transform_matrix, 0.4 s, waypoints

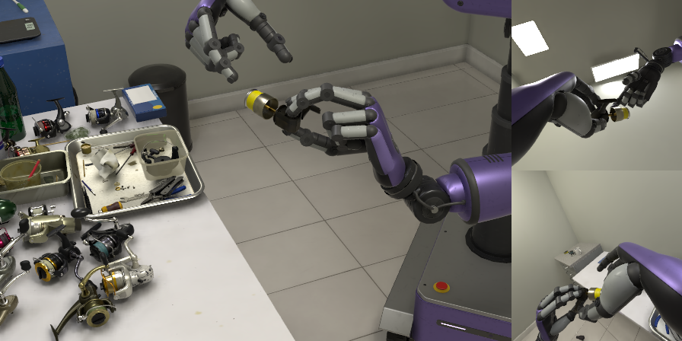R 734 -477 382, 33 76 -56, 94 -34 8, 90, tips 27 1 218, 26 159 219, 11 76 130, -17 70 116, -37 68 104. L 779 -370 295, 39 -91 14, 4 -14 -99, 26, tips 26 -55 217, 41 -108 219, 11 -106 219, -17 -76 98, -40 -73 89. Camera 2104 154 1063, -77 -36 -53, -40 91 -4
right matrix: 0.130 0.935 0.329 0.734 0.552 -0.344 0.759 -0.477 0.824 0.083 -0.561 0.382; gripper: 0.090; thumb: 0.027 0.001 0.218; index: 0.026 0.159 0.219; middle: 0.011 0.076 0.130; ring: -0.017 0.070 0.116; little: -0.037 0.068 0.104
left matrix: -0.920 0.037 0.391 0.779 -0.392 -0.141 -0.909 -0.370 0.021 -0.989 0.144 0.295; gripper: 0.026; thumb: 0.026 -0.055 0.217; index: 0.041 -0.108 0.219; middle: 0.011 -0.106 0.219; ring: -0.017 -0.076 0.098; little: -0.040 -0.073 0.089

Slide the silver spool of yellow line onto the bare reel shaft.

right matrix: 0.177 0.932 0.317 0.736 0.666 -0.351 0.658 -0.467 0.725 0.095 -0.682 0.381; gripper: 0.074; thumb: 0.027 0.013 0.218; index: 0.027 0.143 0.219; middle: 0.011 0.076 0.129; ring: -0.017 0.070 0.114; little: -0.037 0.068 0.103
left matrix: -0.920 0.036 0.390 0.779 -0.391 -0.141 -0.909 -0.372 0.022 -0.989 0.144 0.295; gripper: 0.011; thumb: 0.028 -0.085 0.207; index: 0.040 -0.097 0.215; middle: 0.010 -0.089 0.211; ring: -0.017 -0.075 0.098; little: -0.039 -0.073 0.089
